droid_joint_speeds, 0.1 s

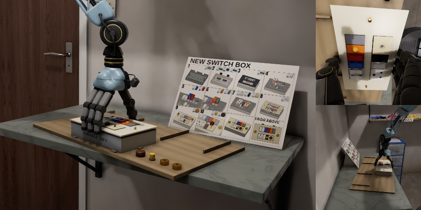R joints 2 45 -34 110 41 38 132, 611 -290 73, 0 0 -100, -97 23 0, 152, tips 0 -91 175, 30 84 178, 0 84 179, -30 84 179. Torso joints 529. Camera -355 -970 374, 86 46 -20, 48 -88 4

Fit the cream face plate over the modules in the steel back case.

[0.02, 0.03, 0.03, 0.00, 0.02, -0.03, -0.02, 0.10, 0.000, 0.000, 0.000, 0.000, 0.000, 0.000, 0.000, 0.000, 0.000, 0.000, 0.000, 0.000, 0.000]
